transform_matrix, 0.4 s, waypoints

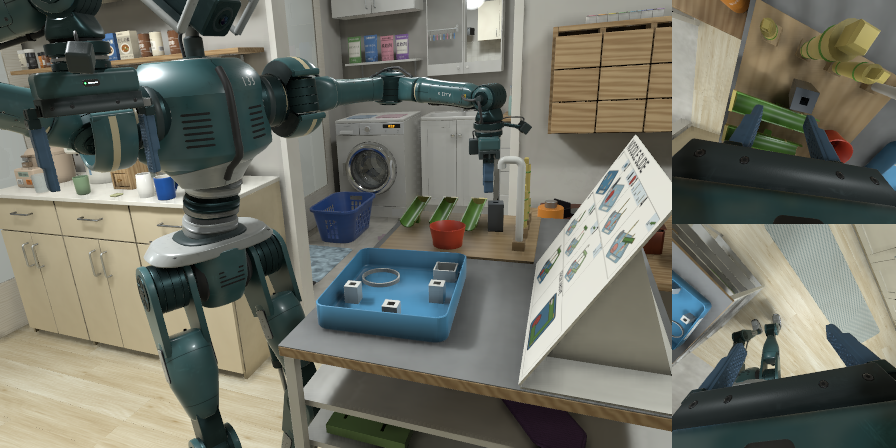R 368 -299 318, 0 0 -100, 0 -100 0, 110. L 338 568 115, -1 1 -100, 60 -80 -2, 56. Base. Camera 1027 -459 423, -75 59 -31, 64 77 -8
right matrix: 1.000 -0.001 0.000 0.368 -0.001 -1.000 0.000 -0.299 0.000 0.000 -1.000 0.318; gripper: 0.110
left matrix: 0.802 0.597 -0.006 0.338 0.597 -0.802 0.015 0.568 0.004 -0.015 -1.000 0.115; gripper: 0.056
base: 0.000 0.000 0.000

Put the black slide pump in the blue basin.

right matrix: 1.000 -0.002 0.001 0.368 -0.002 -1.000 0.000 -0.299 0.001 0.000 -1.000 0.319
left matrix: 0.814 0.581 -0.006 0.370 0.581 -0.814 0.013 0.557 0.003 -0.014 -1.000 0.104
